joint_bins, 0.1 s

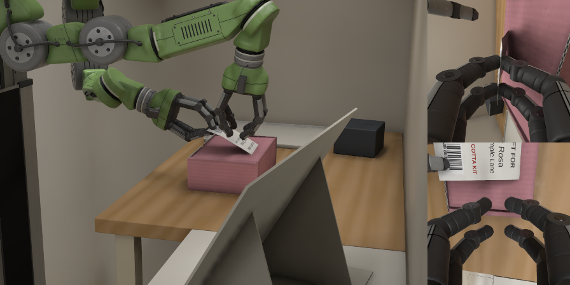R joints -5 19 64 24 79 -155 74, 566 -106 143, -17 20 -97, 99 5 -16, 13, tips 18 -15 147, 18 15 147, -18 14 146, -18 -15 147. L joints -54 -40 57 82 -45 -71 89, 485 -25 125, 95 2 -31, -31 -1 -95, 0, tips 18 7 146, 18 -4 146, -18 -6 146, -18 5 146. Torso joints 709. Base. Camera 867 -1421 464, -25 93 -25, 97 26 0

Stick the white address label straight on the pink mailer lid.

124 125 128 133 123 131 129 27 128 128 128 128 128 128 128 128 128 128 128 128 129 127 128 129 128 131 127 0 128 128 128 128 128 128 128 128 128 128 128 128 128 128 128 128
